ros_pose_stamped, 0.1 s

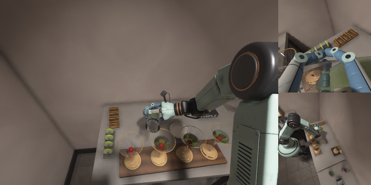R 466 139 243, 24 89 -38, 53 -45 -72, 5, tips 0 -3 144, 7 3 145, -18 10 141. Base. Camera 53 204 751, 75 -6 -66, -8 -100 0
pose: {position: {x: 0.4663, y: 0.1390, z: 0.2435}, orientation: {x: -0.811, y: -0.173, z: -0.256, w: 0.497}}
gripper: {position: 0.0047}
thumb: {thumb_x: 0.0000, thumb_y: -0.0032, thumb_z: 0.1441}
index: {index_x: 0.0070, index_y: 0.0030, index_z: 0.1454}
middle: {middle_x: -0.0175, middle_y: 0.0101, middle_z: 0.1413}
base: {forward: 0.0000, left: 0.0000, turn_left: 0.000}

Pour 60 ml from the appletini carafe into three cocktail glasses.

pose: {position: {x: 0.4630, y: 0.1806, z: 0.2428}, orientation: {x: -0.812, y: -0.174, z: -0.256, w: 0.495}}
gripper: {position: 0.0160}
thumb: {thumb_x: 0.0000, thumb_y: 0.0172, thumb_z: 0.1304}
index: {index_x: -0.0218, index_y: -0.0124, index_z: 0.1219}
middle: {middle_x: 0.0051, middle_y: -0.0035, middle_z: 0.1298}
